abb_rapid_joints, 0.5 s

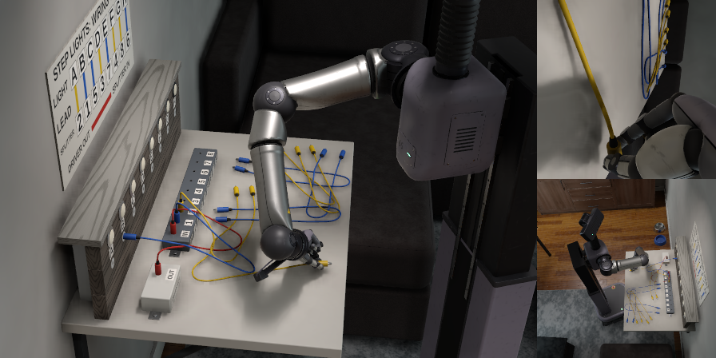R joints 82 8 52 87 116 94 -17, 281 -37 25, -60 9 -79, -22 -97 5, 0, tips 11 31 105, 13 51 106, 6 37 54, -9 34 49. Torso joints 831. Base. Camera 782 1289 1213, -23 -79 -57, -96 27 2
MoveAbsJ [82.1,8.4,52.5,86.9,116.2,94.0,-16.8], vmax, fine, tool0;
g_MoveTo 0.5;
Set_thumb [11.1,30.7,104.6];
Set_index [12.9,50.5,106.5];
Set_middle [5.8,36.9,54.2];
Set_ring [-8.7,34.3,49.1];
Set_torso [831.4];
Set_base [0.0,0.0,0.0];

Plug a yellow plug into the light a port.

MoveAbsJ [102.1,0.3,51.9,93.8,115.4,103.3,-36.9], vmax, fine, tool0;
g_MoveTo 0.0;
Set_thumb [13.0,41.0,101.8];
Set_index [15.0,39.8,103.1];
Set_middle [5.8,37.6,54.5];
Set_ring [-8.6,35.0,47.8];
Set_base [0.2,-0.1,0.0];
